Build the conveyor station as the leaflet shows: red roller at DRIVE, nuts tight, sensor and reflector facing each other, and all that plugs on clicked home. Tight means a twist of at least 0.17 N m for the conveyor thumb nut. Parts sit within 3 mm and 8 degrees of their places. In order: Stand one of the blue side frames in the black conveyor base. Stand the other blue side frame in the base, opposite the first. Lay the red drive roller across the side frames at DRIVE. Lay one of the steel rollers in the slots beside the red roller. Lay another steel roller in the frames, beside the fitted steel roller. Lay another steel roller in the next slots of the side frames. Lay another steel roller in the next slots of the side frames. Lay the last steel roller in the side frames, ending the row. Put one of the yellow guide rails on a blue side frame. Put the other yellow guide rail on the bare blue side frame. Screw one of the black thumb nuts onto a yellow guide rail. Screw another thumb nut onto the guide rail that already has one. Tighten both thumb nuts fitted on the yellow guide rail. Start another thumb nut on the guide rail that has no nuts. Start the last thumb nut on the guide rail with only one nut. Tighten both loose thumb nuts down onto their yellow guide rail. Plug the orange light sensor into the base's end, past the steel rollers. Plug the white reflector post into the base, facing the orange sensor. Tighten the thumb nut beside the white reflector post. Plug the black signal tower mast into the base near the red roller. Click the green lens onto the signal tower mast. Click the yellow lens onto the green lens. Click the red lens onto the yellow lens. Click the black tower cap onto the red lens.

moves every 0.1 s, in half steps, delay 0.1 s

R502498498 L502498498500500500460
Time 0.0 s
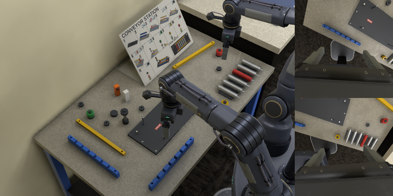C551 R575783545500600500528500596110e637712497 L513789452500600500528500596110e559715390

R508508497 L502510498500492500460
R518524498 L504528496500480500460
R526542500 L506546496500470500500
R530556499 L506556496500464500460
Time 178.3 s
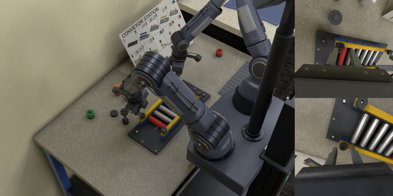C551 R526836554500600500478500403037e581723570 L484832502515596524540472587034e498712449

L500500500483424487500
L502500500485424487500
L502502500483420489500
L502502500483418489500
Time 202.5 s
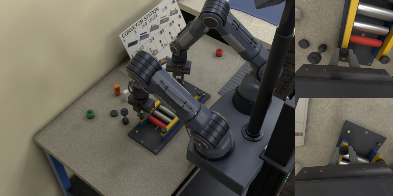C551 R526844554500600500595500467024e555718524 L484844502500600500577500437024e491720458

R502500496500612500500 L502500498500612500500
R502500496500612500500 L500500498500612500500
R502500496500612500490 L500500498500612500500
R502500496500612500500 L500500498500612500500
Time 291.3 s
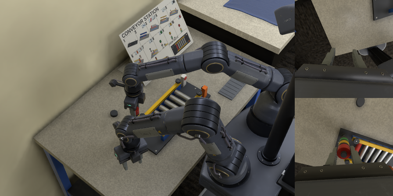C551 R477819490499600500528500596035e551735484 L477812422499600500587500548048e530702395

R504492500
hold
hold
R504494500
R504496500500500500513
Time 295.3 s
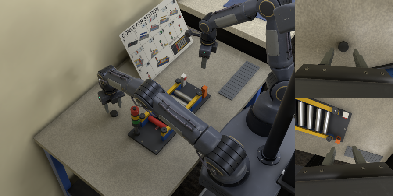C551 R555811552500600500528500596048e603702515 L449852520500600500587500548054e495761465

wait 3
R500500496
hold
R500498496
hold
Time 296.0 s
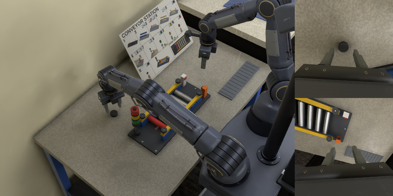C551 R555811552500600500528500596048e602702515 L449852520500600500587500548054e495761465

hold
L500526496
L500550496
L500550496
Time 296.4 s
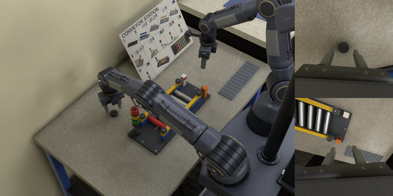C551 R555811552500600500528500596048e602702514 L448856520500600500587500548054e495762465

L500530498
L502516498
hold
hold
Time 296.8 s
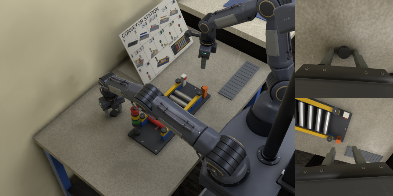C551 R555811552500600500528500596048e602702514 L448862520500600500587500548054e494768466

L502496498500500500460
L502496498500500500460
L502498500500500500460
hold
L502498498500500500460
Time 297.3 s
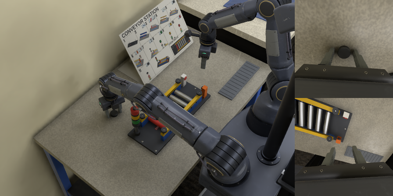C551 R555811552500600500528500596048e602702514 L448862520500600500587500548047e494768466

L502498498500500500464
hold
hold
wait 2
L500462498
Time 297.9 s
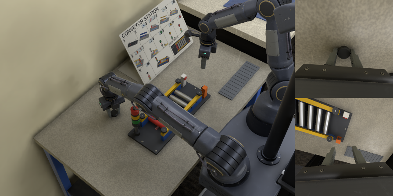C551 R555811552500600500528500596048e602702514 L448862520500600500587500548035e494769466

L500424498
L502400498
L504400498
L502396498
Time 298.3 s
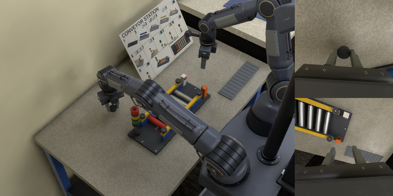C551 R555811552500600500528500596048e602702514 L448849520499600500587500548035e495759464

L502392498
L504396496
L505394494
L520404478
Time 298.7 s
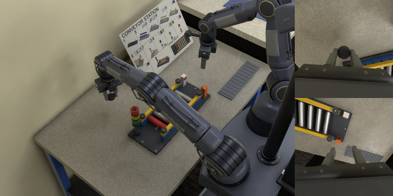C551 R555811552500600500528500596048e602702514 L448827519499600500587500548035e497748461

L537418461
L555442443
L566462430
L570472426
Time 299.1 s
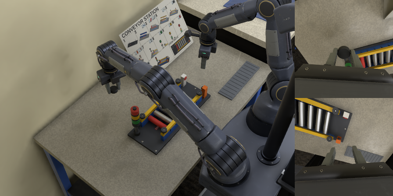C551 R555811552500600500528500596048e602702514 L455811512499600500587500548035e502731452

L570474426
L568476426
L567480432
L550498450
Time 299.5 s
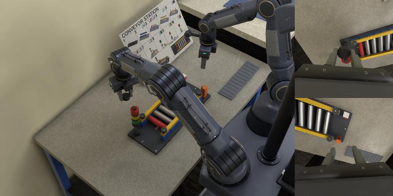C551 R555811552500600500528500596048e602702515 L469805497499600500587501548035e510715437

L531516467
L513516485
hold
hold
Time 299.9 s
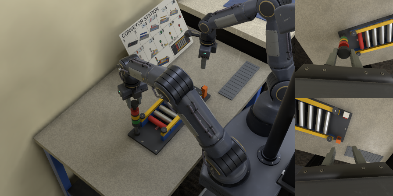C551 R555811552500600500528500596048e602702515 L477807490500600500587500549035e514710431

hold
L504512500
L504524500
L502526498
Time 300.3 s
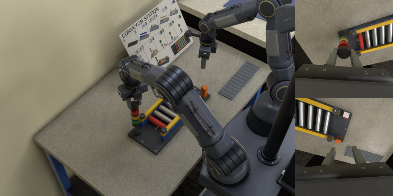C551 R555811552500600500528500596048e602702515 L477809490500600500587500548035e514710432

L502520498
L502510498
hold
hold
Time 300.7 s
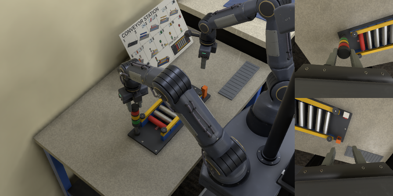C551 R555811552500600500528500596048e602702515 L477812489500600500587500548035e513712433

hold
L502506500
L502512500
L502516498
L502522498
